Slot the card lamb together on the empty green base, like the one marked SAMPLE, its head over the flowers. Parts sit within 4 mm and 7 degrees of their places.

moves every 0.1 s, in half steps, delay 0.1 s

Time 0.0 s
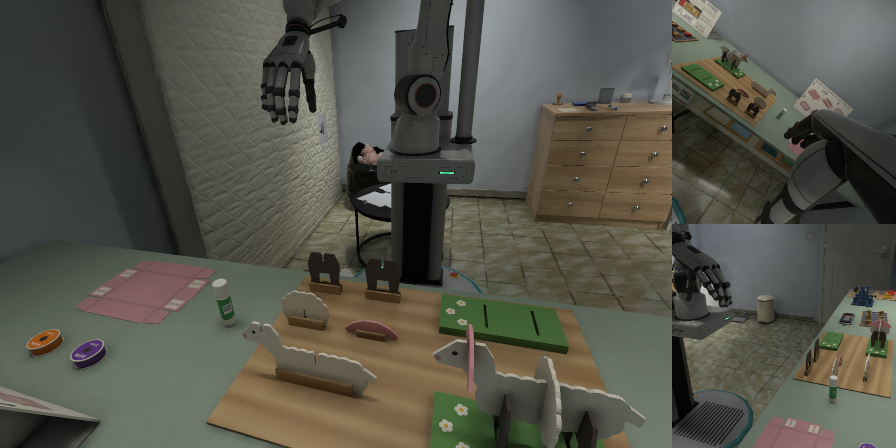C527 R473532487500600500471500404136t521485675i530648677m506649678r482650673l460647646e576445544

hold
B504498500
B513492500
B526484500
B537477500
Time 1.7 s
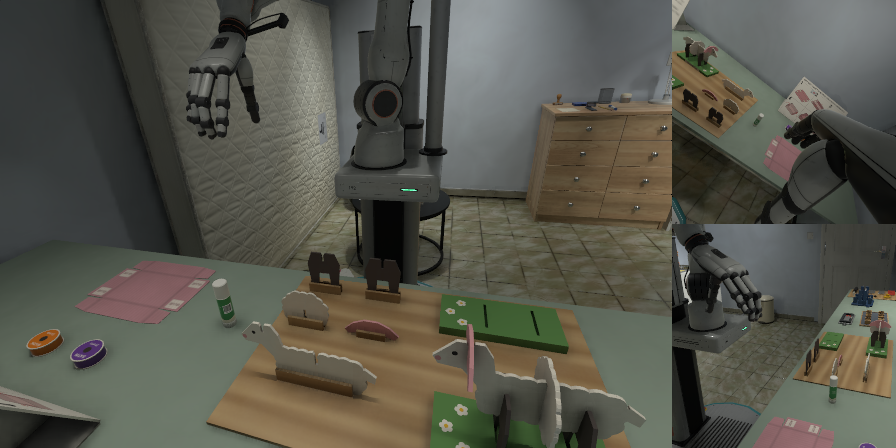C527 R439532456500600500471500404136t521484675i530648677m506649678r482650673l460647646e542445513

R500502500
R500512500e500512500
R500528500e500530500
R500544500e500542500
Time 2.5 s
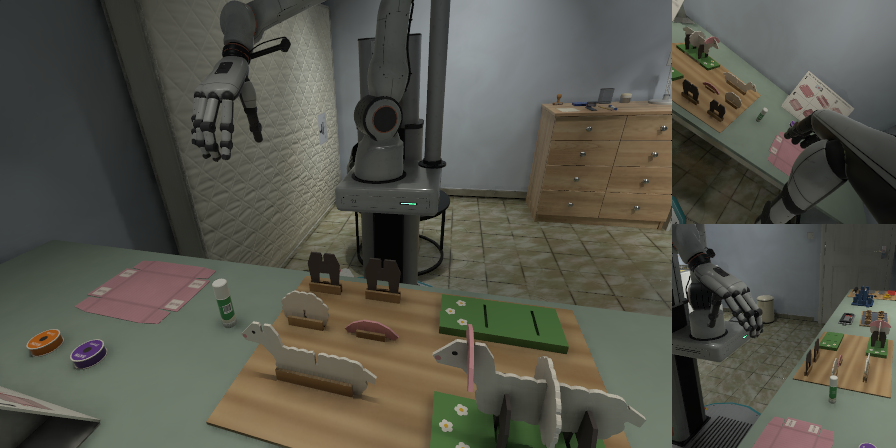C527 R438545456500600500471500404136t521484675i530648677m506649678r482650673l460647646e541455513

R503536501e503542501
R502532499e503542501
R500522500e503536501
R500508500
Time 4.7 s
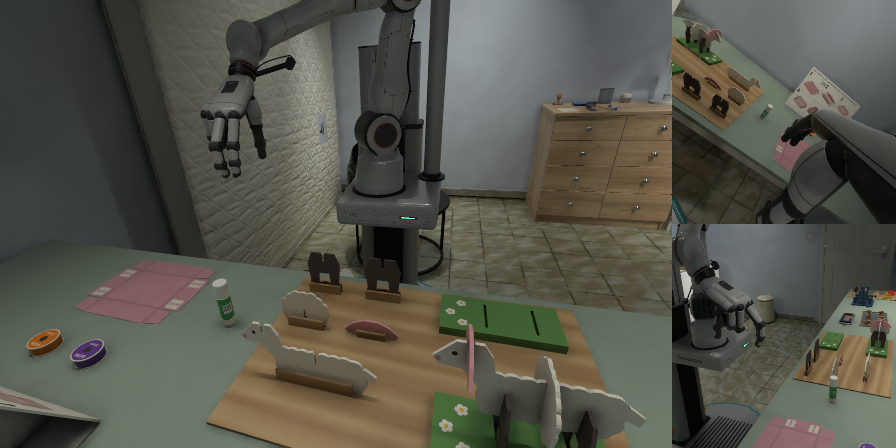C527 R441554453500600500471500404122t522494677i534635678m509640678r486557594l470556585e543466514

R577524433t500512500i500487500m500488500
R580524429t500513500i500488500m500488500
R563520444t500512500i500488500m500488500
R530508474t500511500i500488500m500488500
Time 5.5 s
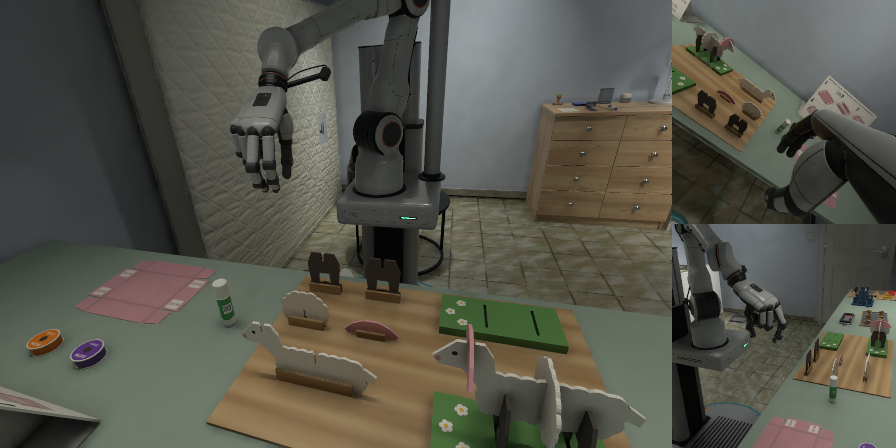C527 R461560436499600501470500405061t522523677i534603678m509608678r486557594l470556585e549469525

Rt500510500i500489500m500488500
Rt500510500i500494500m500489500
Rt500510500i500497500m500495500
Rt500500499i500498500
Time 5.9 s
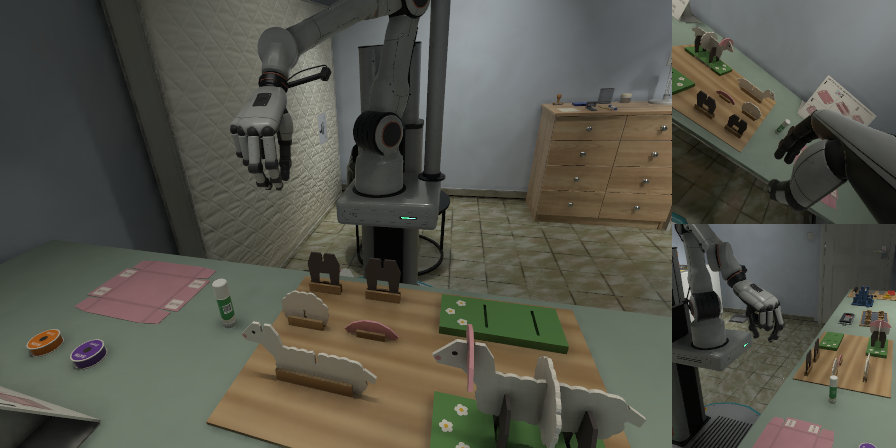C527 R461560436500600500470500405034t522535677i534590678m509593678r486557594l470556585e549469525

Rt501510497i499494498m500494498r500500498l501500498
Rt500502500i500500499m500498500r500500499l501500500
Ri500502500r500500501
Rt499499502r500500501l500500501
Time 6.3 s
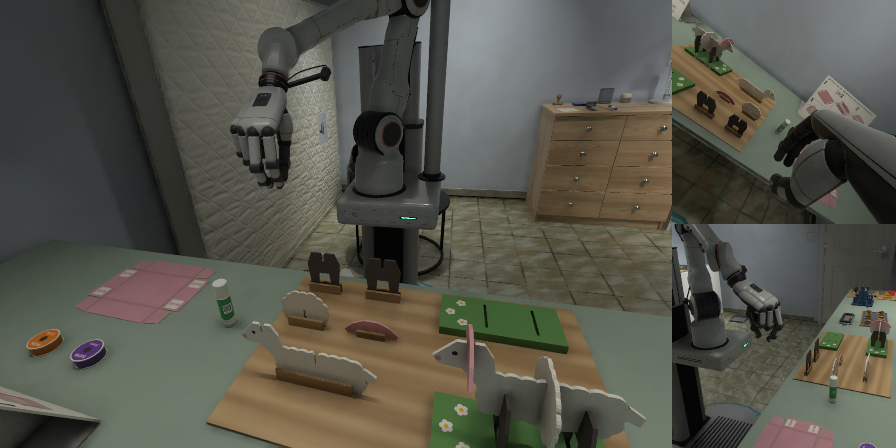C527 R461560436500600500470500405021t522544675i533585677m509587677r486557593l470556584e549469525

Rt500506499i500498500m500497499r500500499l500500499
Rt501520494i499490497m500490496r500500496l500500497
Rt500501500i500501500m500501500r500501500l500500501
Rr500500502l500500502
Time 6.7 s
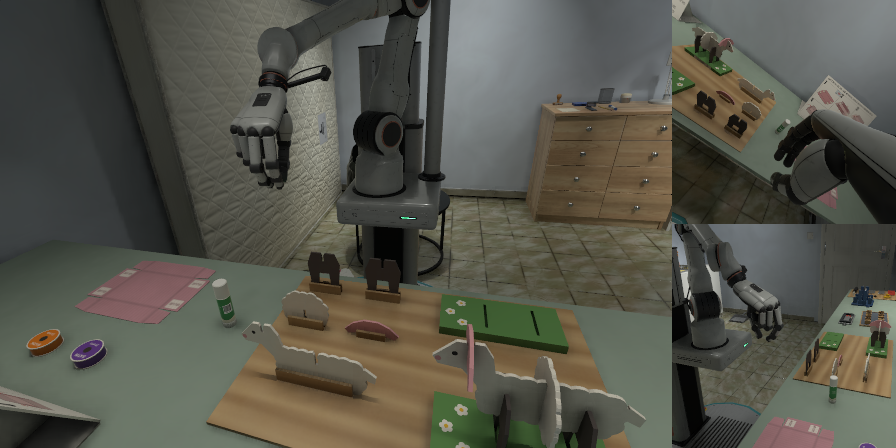C527 R461560436500600500470500405013t522550675i533585677m509584676r486557592l470556583e549469525

Ri501506502r500500502
hold
hold
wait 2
R502504490
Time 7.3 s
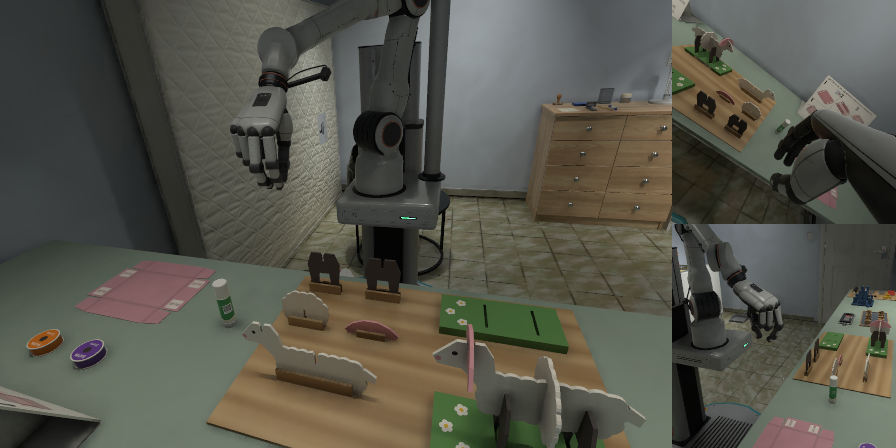C527 R461560436500600500470500405023t522545676i534589678m509589678r486557594l469556585e549469525

R506512475
R517522451
R528528431
R541530420
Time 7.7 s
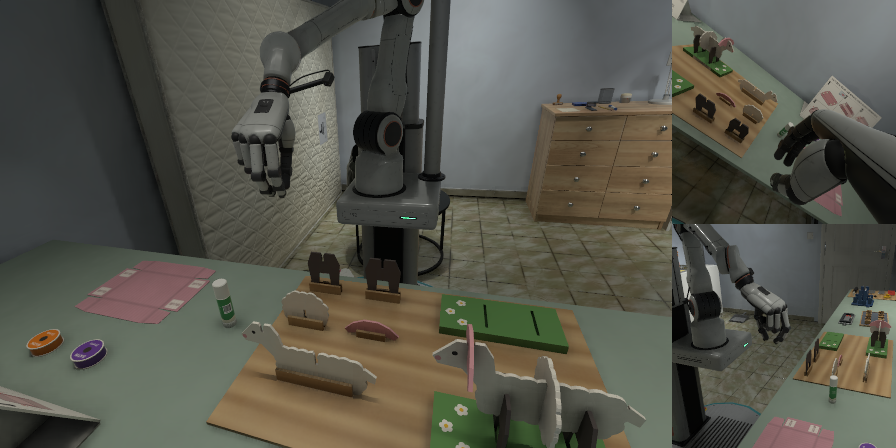C527 R464564428500600501470501405023t522545676i534589678m509589678r486557594l469556585e545468524

R553530417
R564528423
R573526428
R583522435
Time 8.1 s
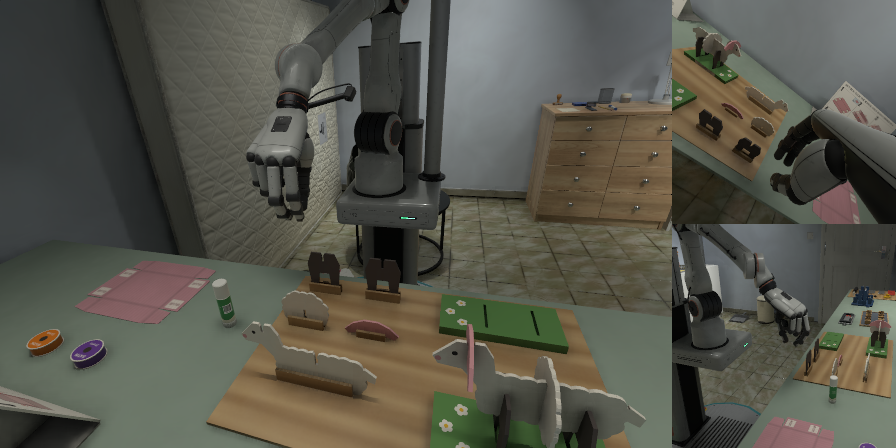C527 R476570411500600502470502405023t522545676i534589678m509589678r486557594l469556585e536466522

R590518440497500499500
R592516446
R592514450497500499500
R589516454
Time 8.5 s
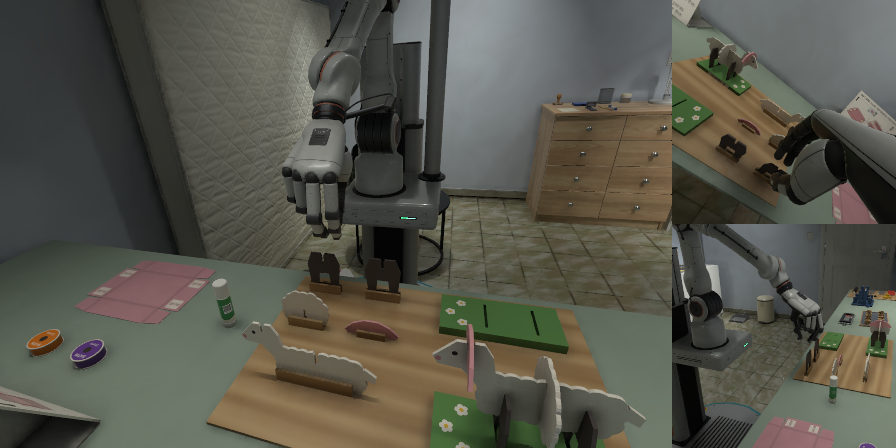C527 R494575398499600502470502405023t522545676i534589678m509589678r486557594l469556585e530465519

R584520458497500499500
R570526465
R550528475
R529524487
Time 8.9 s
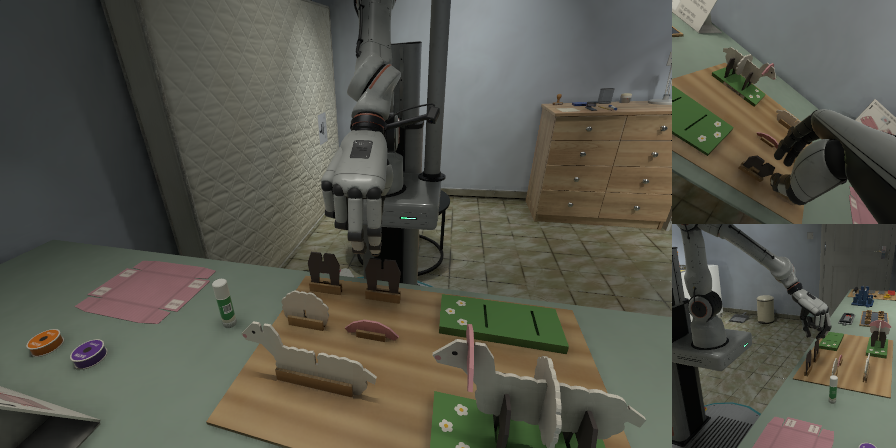C527 R511580389499600502470501405023t522545676i534589678m509589678r486557594l469556585e527465513

R513518494
R504508498
hold
hold
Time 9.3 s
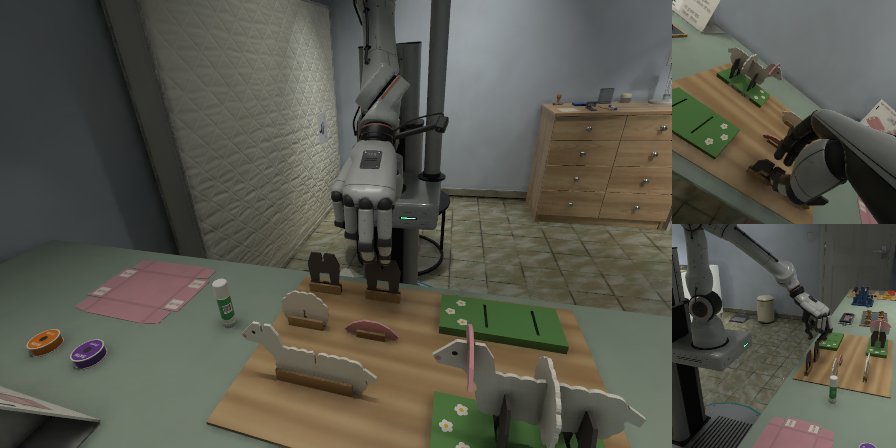C527 R514583388499600501470501405023t522545676i534589678m509589678r486557594l469556585e526465509

hold
hold
R499500503500502500500
hold
R499498503
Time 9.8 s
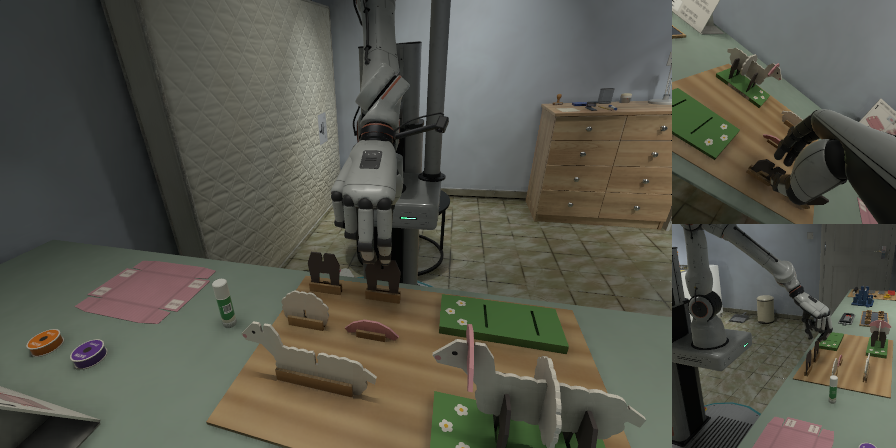C527 R514583388500600501469501405023t522545676i534589678m509589678r486557594l469556585e527465509

hold
hold
hold
R500512496
R502526490t500503500i500497500m500498500
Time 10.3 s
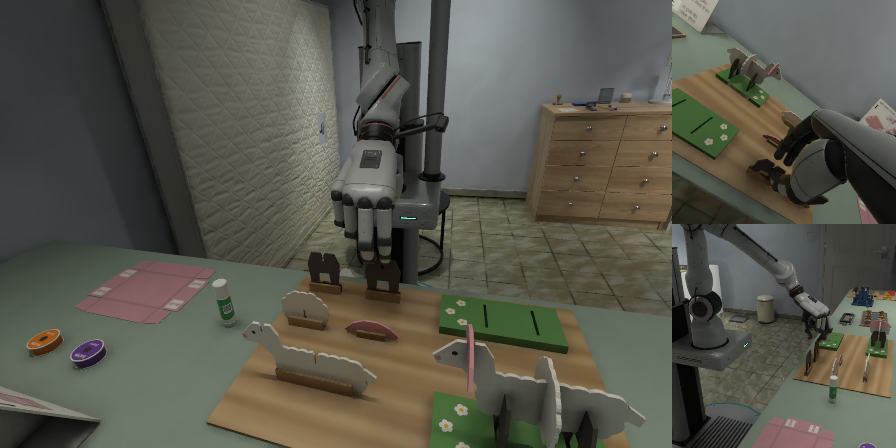C527 R514583388500600501469501405023t522545676i534589678m509589678r486557594l469556585e527465509

R502540490t500505500i500495500m500495500
R499546494i500495500
R499540498t500504500i500495500m500495500
R501524502t500504500i500495500m500495500
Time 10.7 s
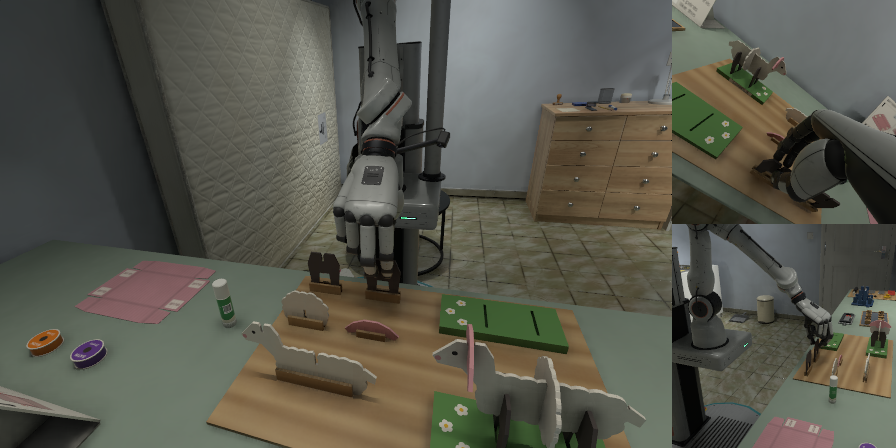C527 R514591386500600501469501405014t522549676i534584678m509585678r486557594l469556585e526465502

R501508502t500504500i500495500m500495500
Rt499504500i500495500m500495500
Rt499504500i500495500m500495500
Rt500504500i500495500m500495500
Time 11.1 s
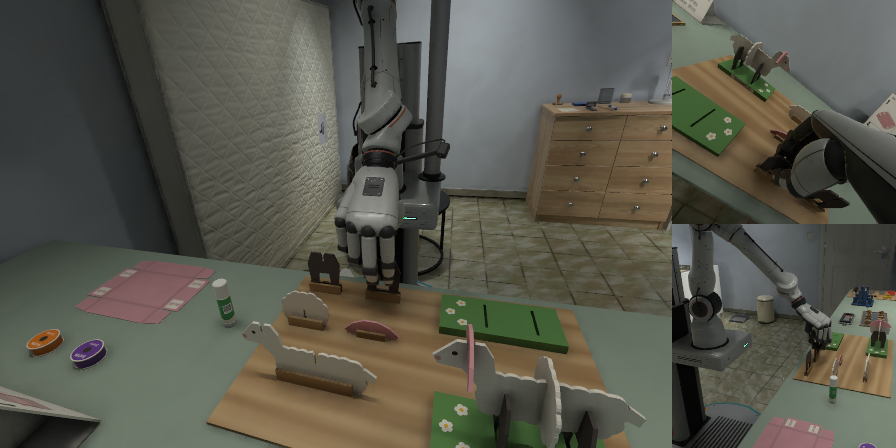C527 R515595386500600501469501405004t522554677i534578678m509579678r486557594l469556585e526465499

Rt501505498i499497499m500498499l501500499
Rt502516494i498494497m500495496r500501496l501500497
Rt503525490i497490495m499490494r500500496l501500496
Rt503526490i497488495m499489494r500500496l501500496
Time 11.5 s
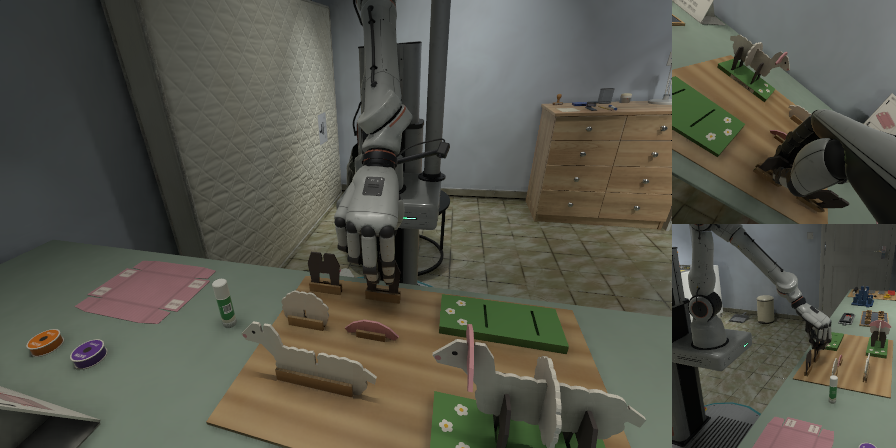C527 R515595386500600501469501405000t522555676i534576678m509577678r486557593l470556584e526465500

Ri497487495m499488494r500500496l501501496
R499492503r500500496
R499482503r500501496l500501497
R498464501r499501496l500501497
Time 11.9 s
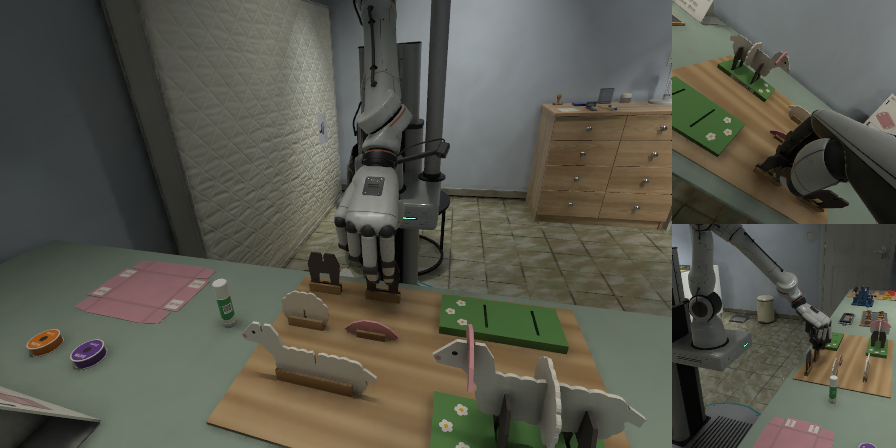C527 R514594386500600501469501405000t522557676i534576678m509576677r486557587l470557579e526465500

R502454499499496498500
R515458495497486497500r500501496l500501497
R529466491494478496500
R533478490493476494500r500501497l500501497
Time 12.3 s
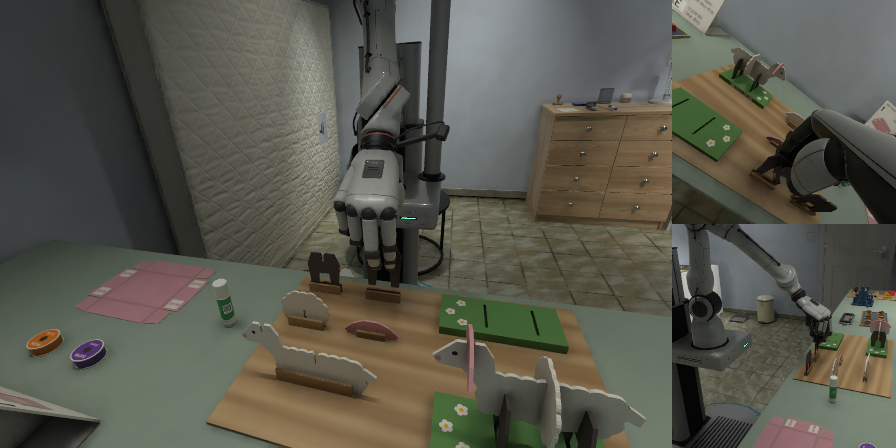C527 R516586386500600499473500404000t522557676i534576678m509576677r486558583l469558575e526465506

R528488490493478494500r499502498
R523496492494480496500
R523496492494480496500
R523496492493480494500
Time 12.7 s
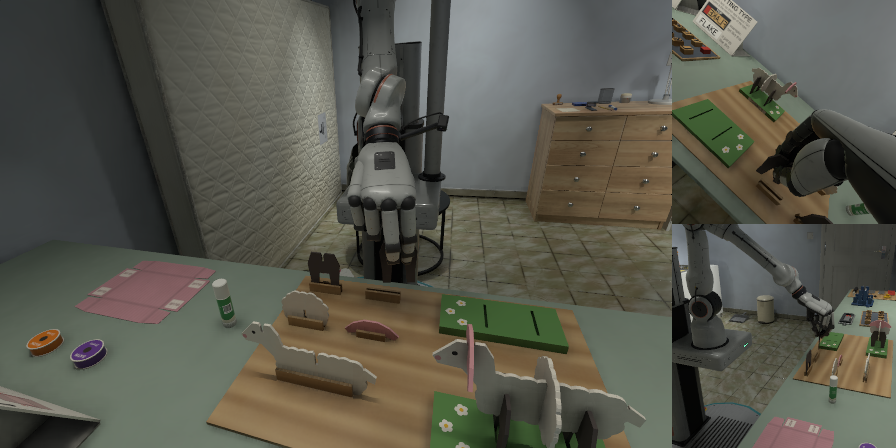C527 R522583383503600495490495401000t522557676i534576678m509576677r486560580l469559572e526465507

R523496492493480494500
R525498491493480494500
R525498491493480494500
R524498489493480494500
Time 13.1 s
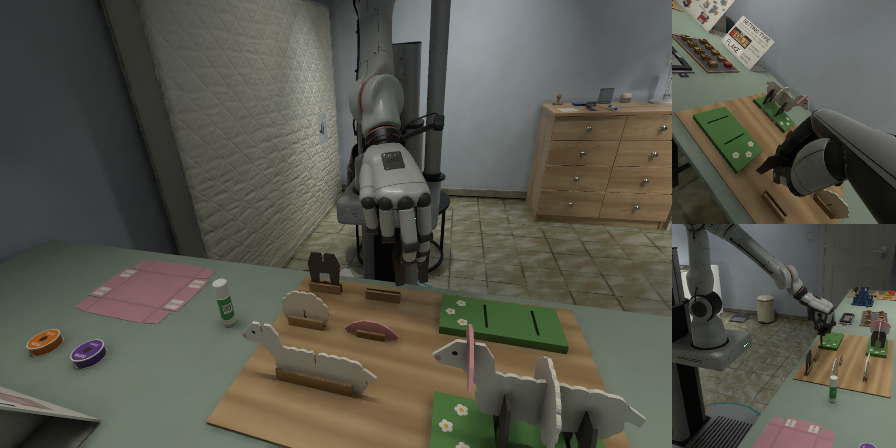C527 R527582381506599491505491401000t522557676i534576678m509576677r486560580l469559572e526465505

R526498489491478495500
R532500488490472493500
R539500485490464491500
R546500480487458490500
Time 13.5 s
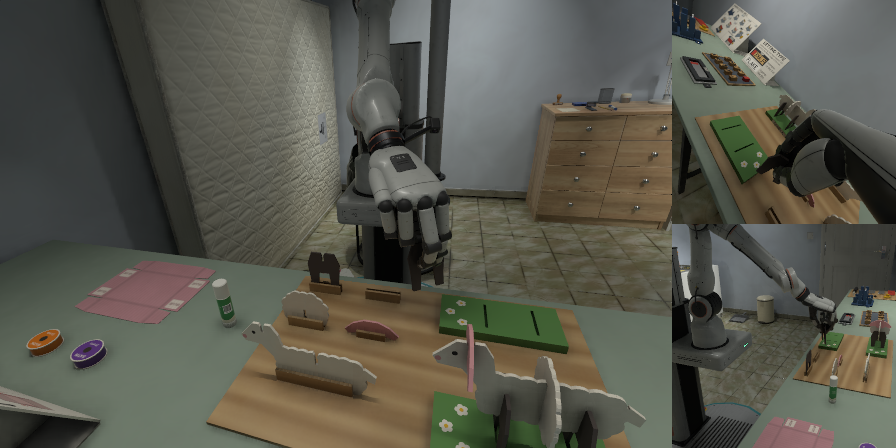C527 R533582378511599487522485404000t522557676i534576678m509576677r486560580l469559572e525465501

R553502476484454489500
R557502475484450489500
R557502475484450489500
R555504476484450488500
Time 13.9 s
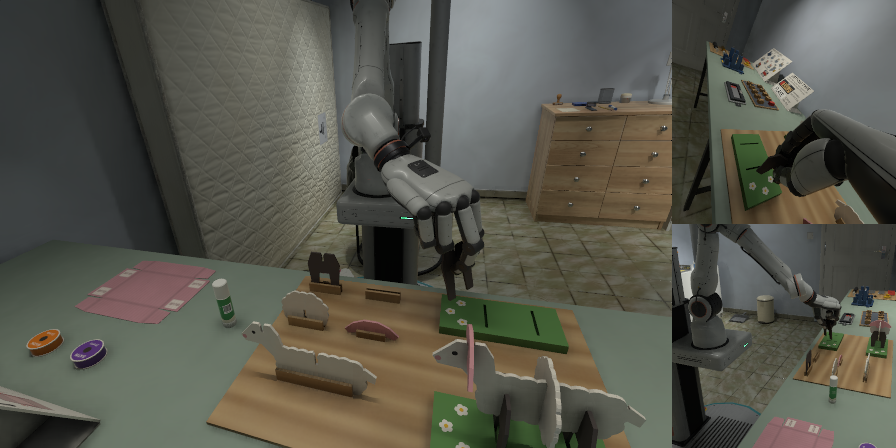C527 R545583373521596483552474419000t522557676i534576678m509576677r486560580l469559572e523467489

R556508477485450487500
R555510476486448489500
R555512476486450489500
R549516478489456490500
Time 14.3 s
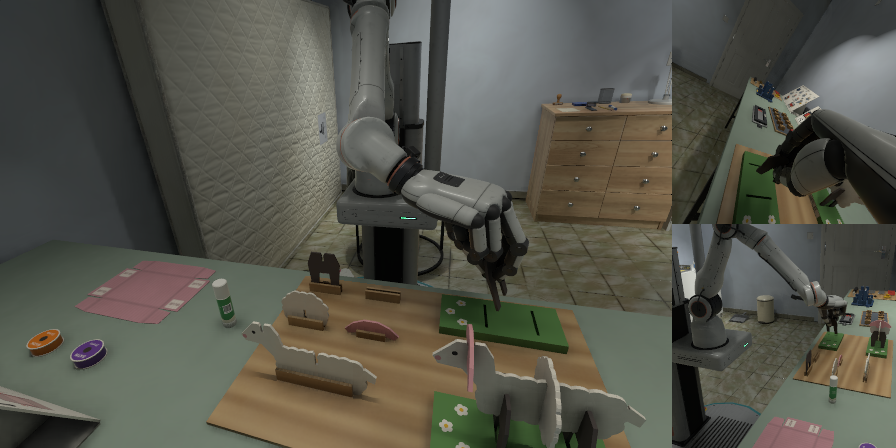C527 R558584367534592482576462447000t522557676i534576678m509576677r486560580l469559572e521473472

R543522483490464491500
R532524488492476492500
R520522496498488495500
R511516500
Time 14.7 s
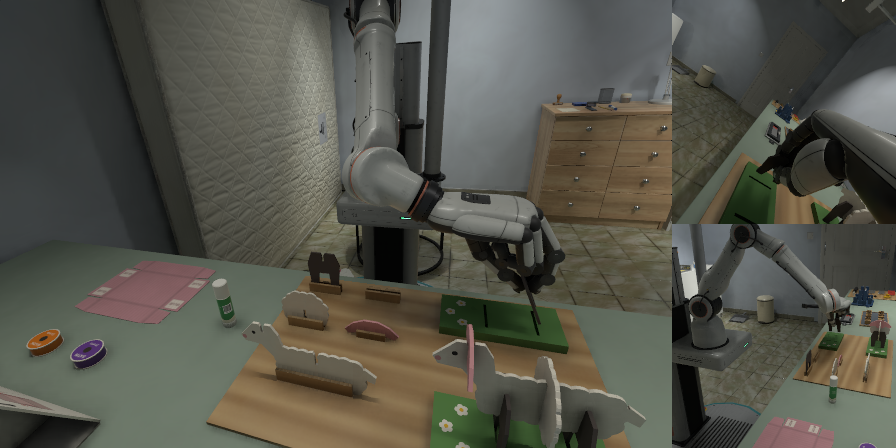C527 R568588362543589485585455472000t522557676i534576678m509576677r486560580l469559572e520481458

hold
R499500503500500500500
hold
hold
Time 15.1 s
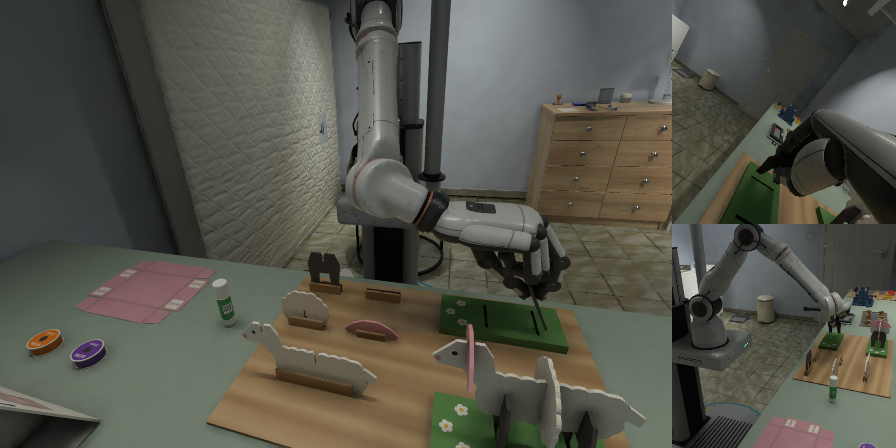C527 R570590362544589486585454474000t522557676i534576678m509576677r486560580l469559572e521483455

R497500503
R495502504
R494504505501502497500
R492506506
R492506506501502497500
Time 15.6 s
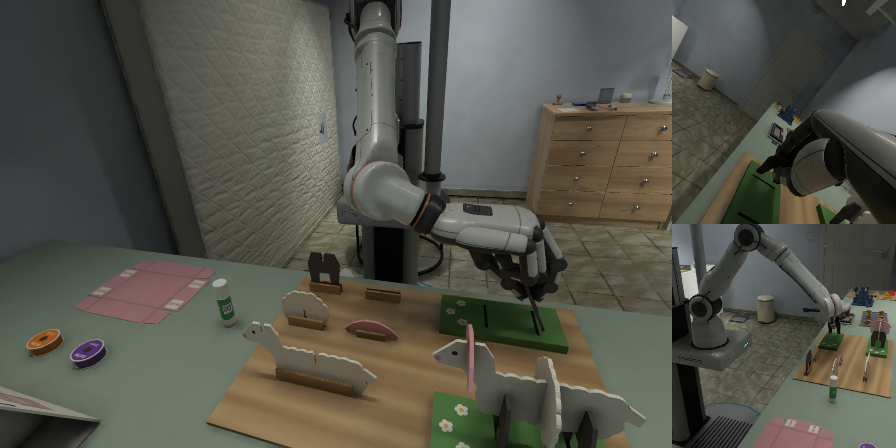C527 R569591362544589486584454473000t522557676i534576678m509576677r486560580l469559572e520483455

R492506506
R495506504
R496504502
R495502502
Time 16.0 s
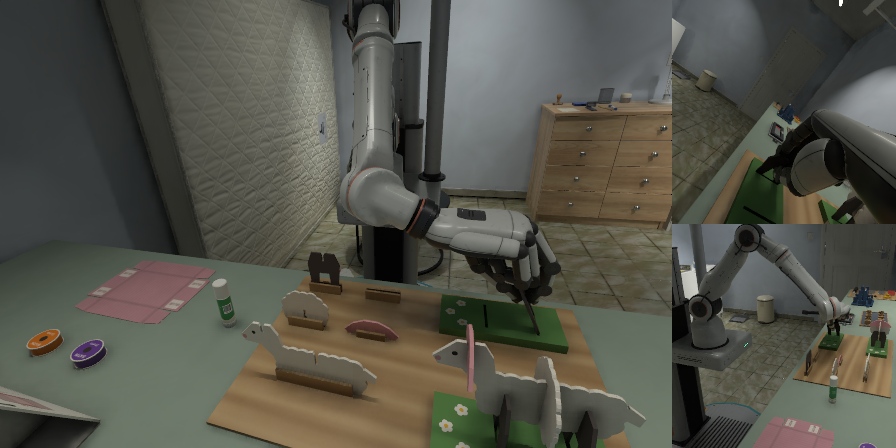C527 R568593363545588487584453472000t522557676i534576678m509576677r486560580l469559572e519484454

R493500503501500502500
R497498503502500505500
R503496501502500510500
R507494501505500515500
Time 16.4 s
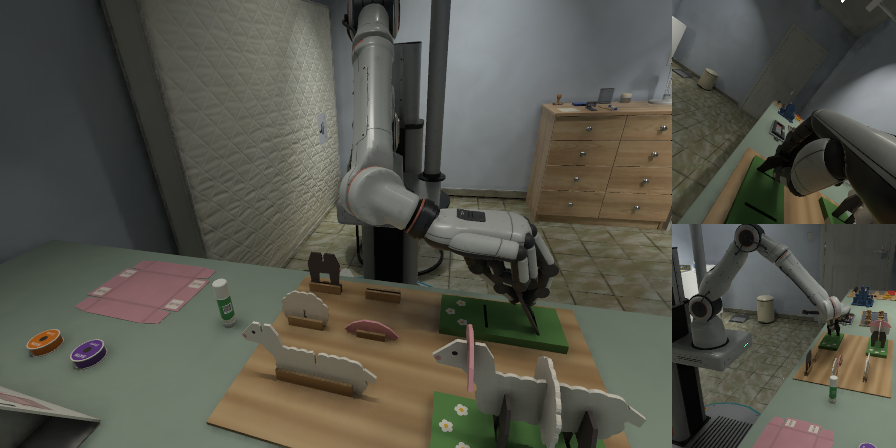C527 R567593363543589488585455472000t522557676i534576678m509576677r486560580l469559572e519484454

R511494500507500521500
R514494498506500524500
R514494498505500522500
R514494498505500517500
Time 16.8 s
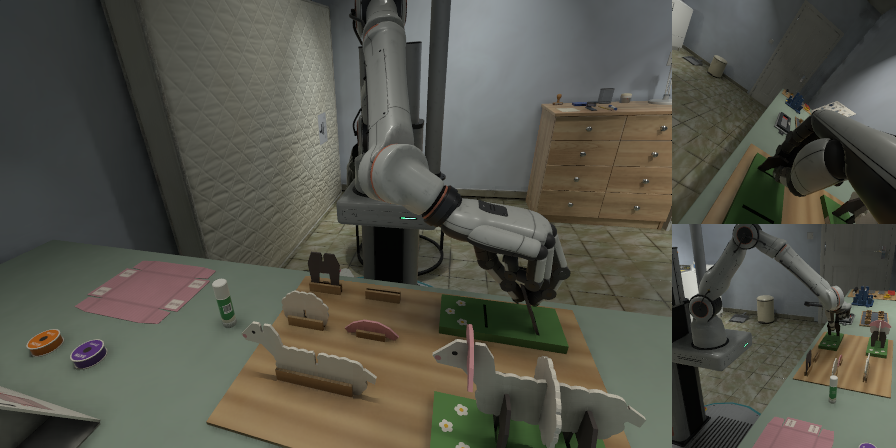C527 R569593363529595492590470470000t522557676i534576678m509576677r486560580l469559572e523482457

R513496499505500515500
R513496499503500516500
R513496499503500516500
R513496499505500515500
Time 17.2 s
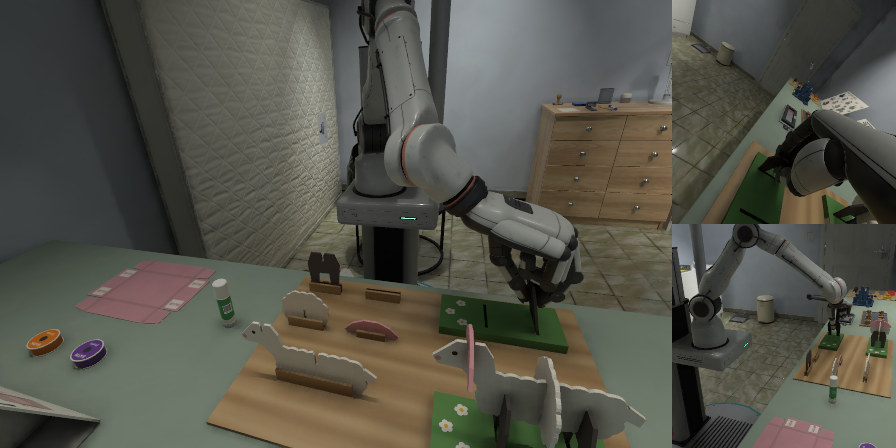C527 R572593362517598496593482469000t522557676i534576678m509576677r486560580l469559572e526481458

R514496498505500515500
R513498499505500515500
R508500499503500512500
R503506501
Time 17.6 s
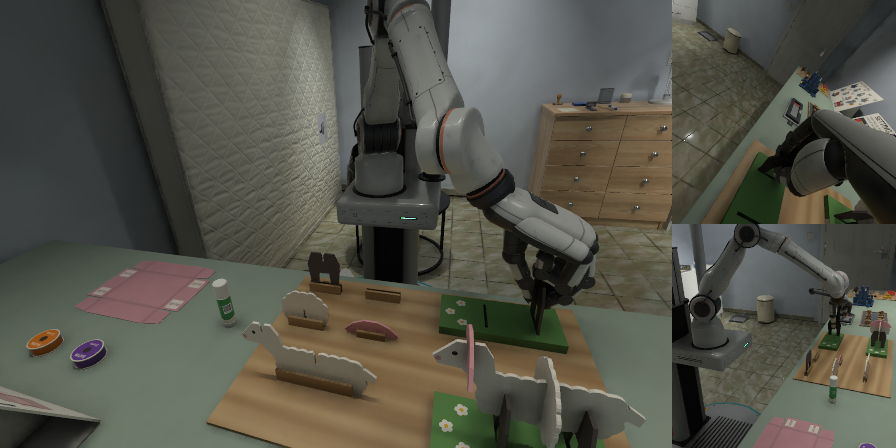C527 R574593361506600500595494468000t522557676i534576678m509576677r486560580l469559572e530481458

R499508503
hold
hold
hold
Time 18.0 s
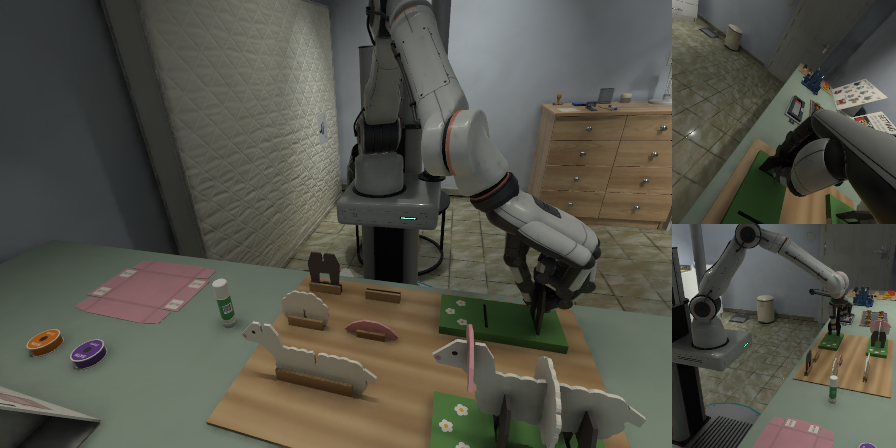C527 R574594361505600500595495468000t522557676i534576678m509576677r486560580l469559572e531481458

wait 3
R500496504
hold
hold
Rt503523491m499489495r500501499
R500496500t501511496i498494498m499495498r500501500
Rt500499500i500501500m499500500r500499500
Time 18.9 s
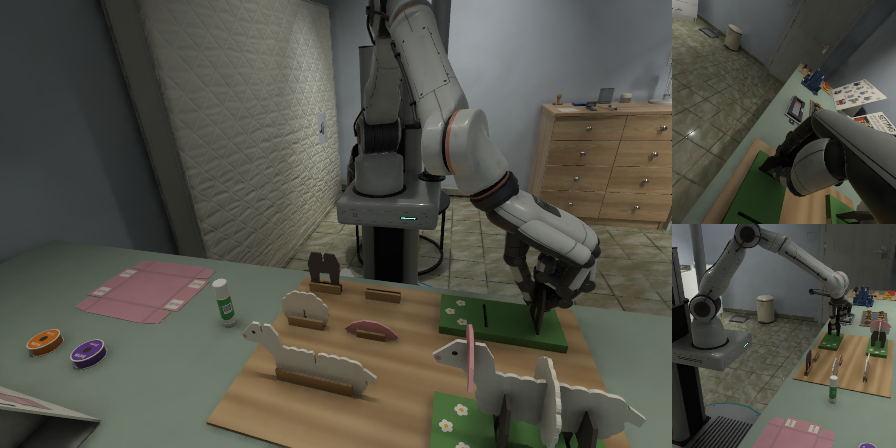C527 R574594361505600500595495468000t522557676i534576678m509576677r486560580l469559572e531481458

R501496502m500501500r500499500
Rt500499500i500502500m501502500
Rt500499500i500502500m501502500
Rt500497500i500503500m500503500
